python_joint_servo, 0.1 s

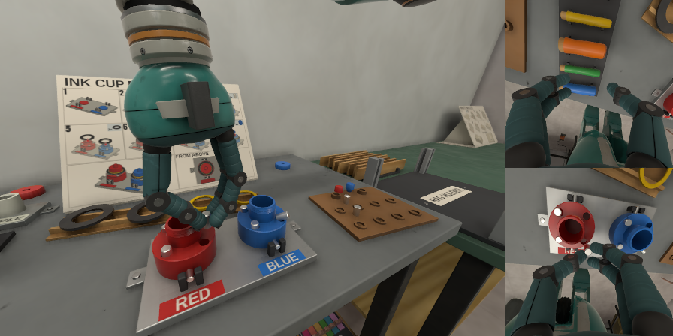R joints 103 44 -82 117 -87 85 -9, 367 -55 92, 2 -8 -100, 21 -97 9, 2, tips 0 -12 145, 12 10 147, -12 5 145. L joints 84 78 -65 121 -85 89 -10, 396 249 114, -1 2 -100, 29 -96 -2, 53, tips 0 36 146, 12 -35 146, -12 -35 146. Torso joints 468. Base. Head -23 20. Camera 193 -37 208, 86 -37 -34, -40 -92 0
right.servo_j([1.801, 0.775, -1.438, 2.034, -1.511, 1.482, -0.149])
right.gripper.move(0.002)
right.move_thumb(0.000, -0.012, 0.145)
right.move_index(0.012, 0.010, 0.147)
right.move_middle(-0.012, 0.005, 0.145)
left.servo_j([1.467, 1.353, -1.141, 2.115, -1.484, 1.549, -0.175])
left.gripper.move(0.053)
left.move_thumb(0.000, 0.036, 0.146)
left.move_index(0.012, -0.035, 0.146)
left.move_middle(-0.012, -0.035, 0.146)
torso.move(0.468)
base.move(0.000, 0.000, 0.000)
head.move(-0.408, 0.350)

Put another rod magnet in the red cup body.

right.servo_j([1.790, 0.745, -1.446, 2.019, -1.532, 1.470, -0.136])
right.gripper.move(0.000)
right.move_thumb(0.000, -0.008, 0.143)
right.move_index(0.012, 0.004, 0.145)
right.move_middle(-0.012, 0.004, 0.145)
left.move_index(0.012, -0.036, 0.146)
head.move(-0.406, 0.350)
